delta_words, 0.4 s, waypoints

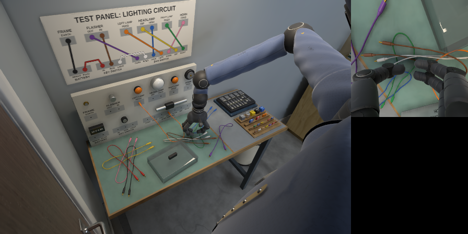R 138 865 805, -1 100 0, -100 -1 -9, 19, tips 0 -21 159, 15 20 160, -15 20 160. Base. Camera 912, 2 68 74, 100 -3 0

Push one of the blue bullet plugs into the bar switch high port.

R right 46 up 10 away 54 cw 12 tipleft 2 close 7t500504499i500498499m500498499 B500500500
